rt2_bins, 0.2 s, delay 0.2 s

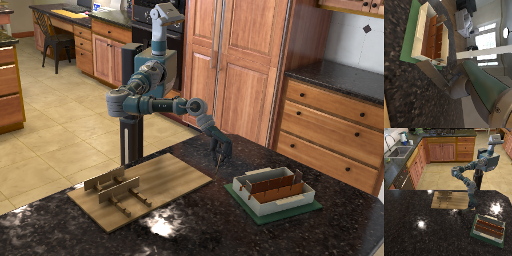R 510 -587 1072, 7 -51 -86, 99 14 0, 0, tips 15 38 124, 24 52 125, 6 53 125, -10 42 58, -22 41 52. Base. Camera 722 -1817 1804, -23 87 -43, 96 28 6

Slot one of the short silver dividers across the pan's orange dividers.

0 161 145 127 127 129 147 255 128 128 128 128 128 128 128 128 128 128 128 128 128 128 128 128 128 128
